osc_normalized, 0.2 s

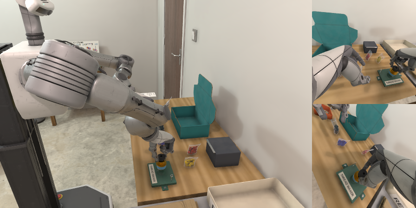R 473 -357 95, -1 0 -100, 93 37 -1, 12, tips 15 31 134, 17 72 135, 6 47 76, -11 44 68. L 472 -169 162, -3 -63 -78, -100 5 0, 24, tips 14 -23 134, 17 -79 135, 7 -47 80, -11 -44 71. Base. Camera 260 -990 636, 27 87 -42, 95 -30 -1

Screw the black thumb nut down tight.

[0.002, -0.002, 0.002, -0.003, 0.004, -0.280, 1.00, -0.003, -0.019, 0.009, -0.003, 0.021, 0.011, 0.001, 0.001, -0.016, 0.000, 0.000, -0.007, -0.002, -0.001, 0.001, 0.000, 0.000, 0.000, 0.55, 0.000, 0.000, 0.000, 0.000, 0.000, 0.000, 0.000, 0.000, 0.000, 0.000, 0.000, 0.000, 0.000, 0.000, 0.000]
